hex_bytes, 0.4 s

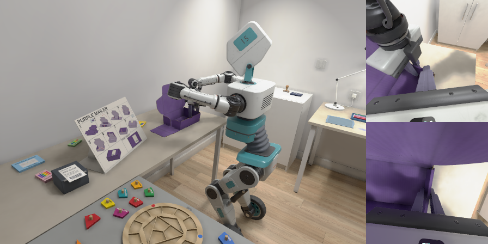R 93 704 1747, 0 100 0, 63 0 78, 18. L 137 641 1708, 11 69 71, 99 0 -16, 0. Base. Camera 734, 2 40 92, 100 -4 0

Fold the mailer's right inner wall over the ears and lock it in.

7FF8078048078087FFEB77A77F48417FA7FB814FF6800800800
